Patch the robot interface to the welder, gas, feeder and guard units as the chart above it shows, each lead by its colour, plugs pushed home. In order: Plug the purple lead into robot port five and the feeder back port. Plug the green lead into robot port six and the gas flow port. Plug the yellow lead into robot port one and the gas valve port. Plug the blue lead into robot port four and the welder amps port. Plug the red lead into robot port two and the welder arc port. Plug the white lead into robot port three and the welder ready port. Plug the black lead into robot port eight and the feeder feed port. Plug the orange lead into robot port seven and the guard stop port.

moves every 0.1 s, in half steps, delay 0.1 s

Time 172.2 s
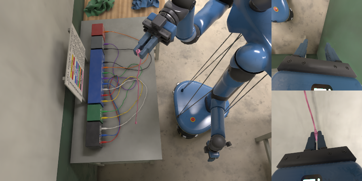C567 R495642337437511423577500436012e551710405 L594856284501598480503480402060e612820370

hold
hold
hold
hold
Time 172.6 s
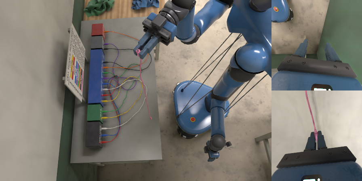C567 R495642337437511423577500436012e551710405 L594856284501598480503480402060e612820370

hold
hold
hold
hold
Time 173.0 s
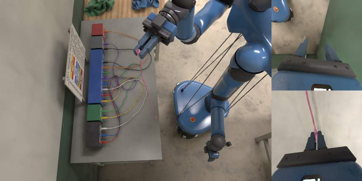C567 R495642337437511423577500436012e551710405 L594856284501598480503480402060e612820370

hold
hold
hold
hold
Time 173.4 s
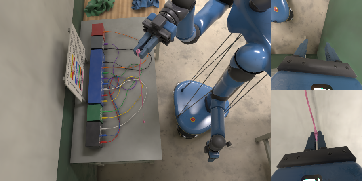C567 R495642337437511423577500436012e551710405 L594856284501598480503480402060e612820370

hold
hold
hold
hold
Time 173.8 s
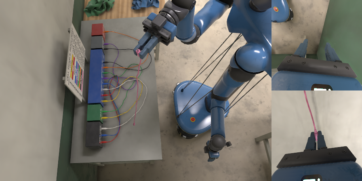C567 R495642337437511423577500436012e551710405 L594856284501598480503480402060e612820370

hold
hold
hold
hold
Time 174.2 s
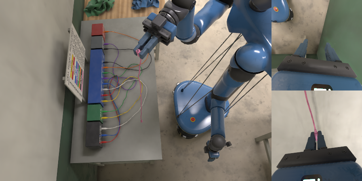C567 R495642337437511423577500436012e551710405 L594856284501598480503480402060e612820370

hold
hold
hold
hold
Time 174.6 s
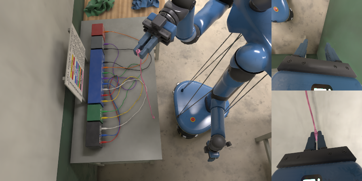C567 R495642337437511423577500436012e551710405 L594856284501598480503480402060e612820370

hold
hold
hold
hold
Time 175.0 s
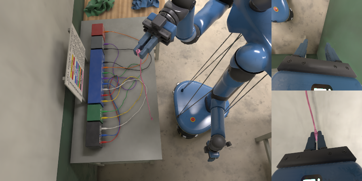C567 R495642337437511423577500436012e551710405 L594856284501598480503480402060e612820370

hold
hold
hold
hold
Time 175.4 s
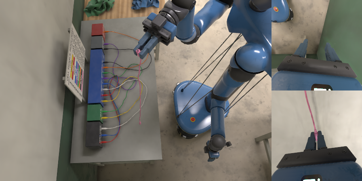C567 R495642337437511423577500436012e551710405 L594856284501598480503480402060e612820370

hold
hold
hold
hold
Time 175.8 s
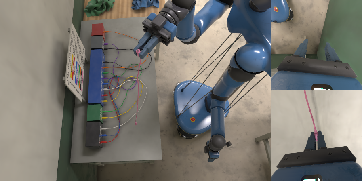C567 R495642337437511423577500436012e551710405 L594856284501598480503480402060e612820370

hold
hold
hold
hold
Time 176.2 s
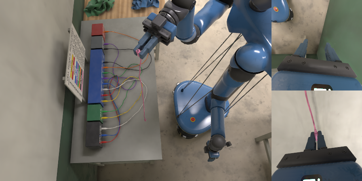C567 R495642337437511423577500436012e551710405 L594856284501598480503480402060e612820370

hold
hold
hold
hold
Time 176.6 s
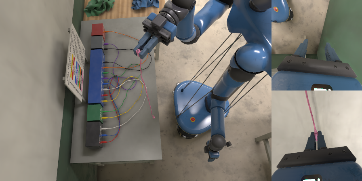C567 R495642337437511423577500436012e551710405 L594856284501598480503480402060e612820370

hold
hold
hold
hold
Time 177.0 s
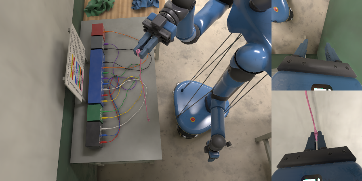C567 R495642337437511423577500436012e551710405 L594856284501598480503480402060e612820370

hold
hold
R502510500
R502520498
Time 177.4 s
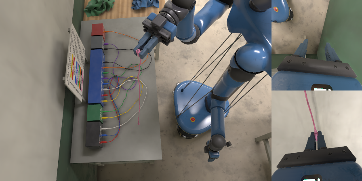C567 R495643337437511423577500436012e551711405 L594856284501598480503480402060e612820370

R502528496
R502532496
R504532496
R504532496
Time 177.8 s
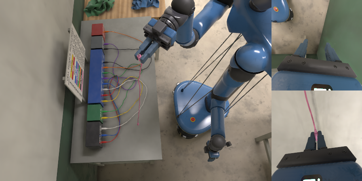C567 R496649336437510423577500436012e551718403 L594856284501598480503480402060e612820370

R504532498
R504532500
R502530504
R502528510502500500500
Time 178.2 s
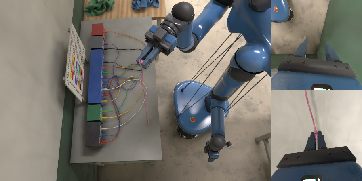C567 R496657336437511423577500436012e551725402 L594856284501598480503480402060e612820370

R502526512
R502524514
R502524514502500498500
R502524514
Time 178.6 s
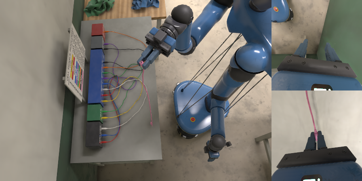C567 R497662339437512423577500436012e550731403 L594856284501598480503480402060e612820370

R502522514
R502524512
R504524512502500498500
R504522512
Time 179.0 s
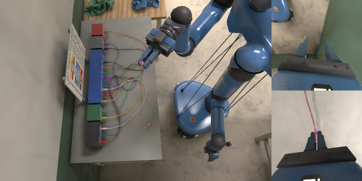C567 R497668342437513423577500436012e549737404 L594856284501598480503480402060e612820370

R502516510
R500512508
hold
hold
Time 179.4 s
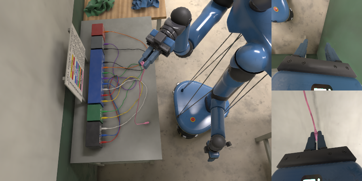C567 R497670343437513423577500436012e548740405 L594856284501598480503480402060e612820370

R500500500
hold
hold
hold
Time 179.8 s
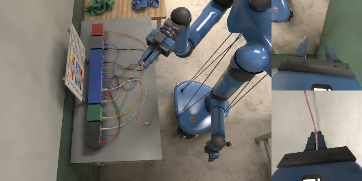C567 R497671343437513424577500436012e548740405 L594856284501598480503480402060e612820370

hold
hold
hold
hold
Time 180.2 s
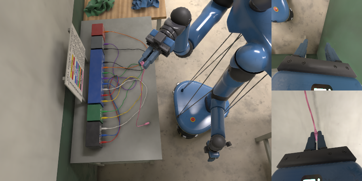C567 R497671343437513424577500436012e548740405 L594856284501598480503480402060e612820370

hold
hold
hold
hold
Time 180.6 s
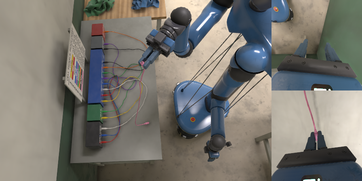C567 R497671343437513424577500436012e548740405 L594856284501598480503480402060e612820370

hold
hold
hold
hold
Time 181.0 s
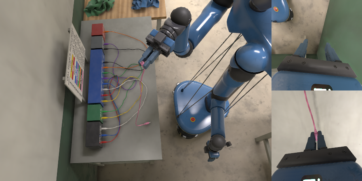C567 R497671343437513424577500436012e548740405 L594856284501598480503480402060e612820370

hold
R502504514500502500500
R501510528500504500500
R500518548500506500500
R500524564500510500500
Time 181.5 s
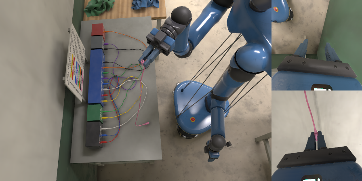C567 R497672347435513425576500435012e547743406 L594856284501598480503480402060e612820370

R500526572500510500500
R499526574500510500500
R500528572500510500500
R500532572500512500500
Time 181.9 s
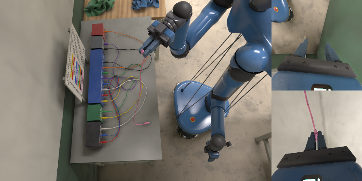C567 R497678363430513430571500429012e544751411 L594856284501598480503480402060e612820370

R497536574500512498500
R495540576502512498500
R495548576502512498500
R493554578502514496500
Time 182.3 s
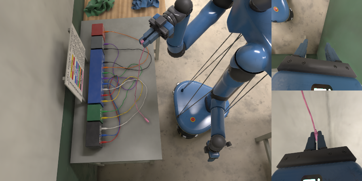C567 R497687380424513436564500423012e541760418 L594856284501598480503480402060e612820370

R489562578504514496500
R489568576504514494500
R487574574504516492500
R487576574504516492500
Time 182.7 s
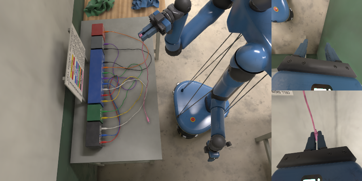C567 R494703399417518447554500416012e541772429 L594856284501598480503480402060e612820370

R487578574504516494500
R487578574504516494500
R487578576504516492500
R487578574504516490500
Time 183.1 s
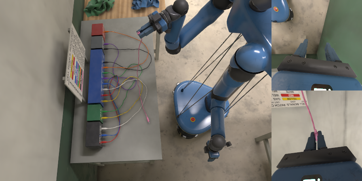C567 R492718413413523456545500411012e544787441 L594856284501598480503480402060e612820370

R490578572506516488500
R490580572506516488500
R492580572504516488500
R492582572504516486500
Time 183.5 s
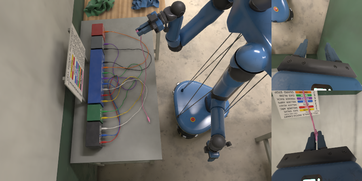C567 R489736429411532468534500406012e551798453 L594856284501598480503480402060e612820370

R494582572505516484500
R494582570505516484500
R494582570505516482500
R496582570505518480500
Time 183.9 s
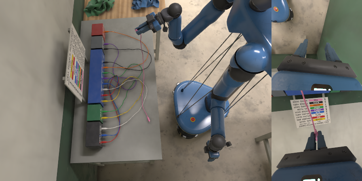C567 R488755445412543479523500403012e561807463 L594856284501598480503480402060e612820370

R498582568505518480500
R498584568503518480500
R500584568503520478500
R502584568503522476500
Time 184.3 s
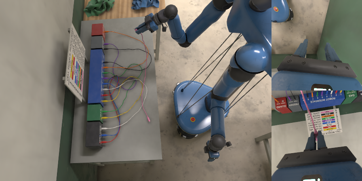C567 R487773460418556492509500400012e570813470 L594856284501598480503480402060e612820370

R502584568501524476500
R504584566499524476500
R506584566499526474500
R506582566497528472500
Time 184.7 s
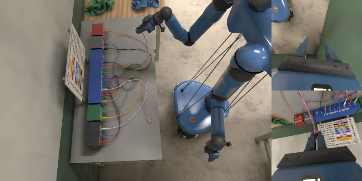C567 R488792475430571506491499400012e576815473 L594856284501598480503480402060e612820370

R506582566497528474500
R506580564495528476500
R508578564493528476500
R508574564493530478500
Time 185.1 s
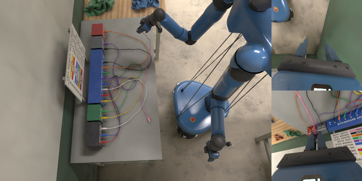C567 R489811490448584516470500405012e578816476 L594856284501598480503480402060e612820370

R506570562493532480500
R504568560493532484500
R504564560492534486500
R504558558492534488500
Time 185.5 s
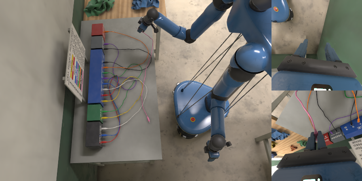C567 R490828506467592522445500417012e577815480 L594856284501598480503480402060e612820370

R504554556492534490500
R504552556492536492500
R502550554492536494500
R502550554492536494500
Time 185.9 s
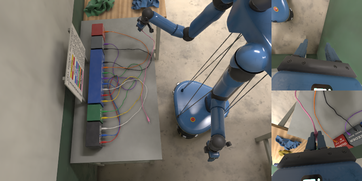C567 R491839517479595523427500432012e574814484 L594856284501598480503480402060e612820370

R502550554492536494500
R504550554492536494500
R504550554492536496500
R502550554492536496500
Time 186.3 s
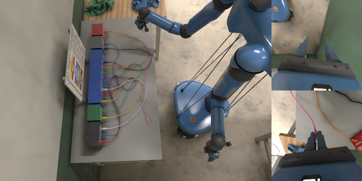C567 R491852530491597521409500458012e569811489 L594856284501598480503480402060e612820370

R502550554492536498500
R502550552492534500500
R500548548494528500500
R500546544496522500500
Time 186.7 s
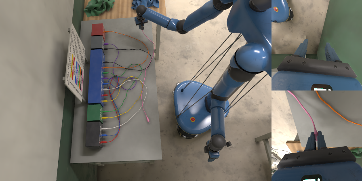C567 R492864542497599516402500483012e564807496 L594856284501598480503480402060e612820370

R501540536498516500500
R499534528500514500500
R497530524502512502500
R499526522502508502500
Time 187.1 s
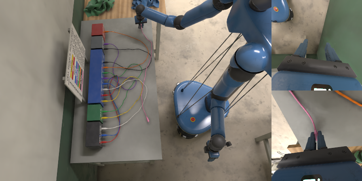C567 R491871548499599515400500493012e560803500 L594856284501598480503480402060e612820370

R502516514500506500500
R500506506
R500502502
hold
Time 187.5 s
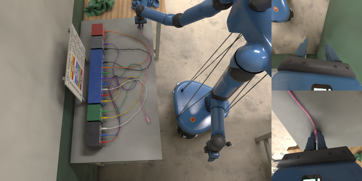C567 R491874551500599516400500497012e559802502 L594856284501598480503480402060e612820370

R500498500
hold
hold
R500500500
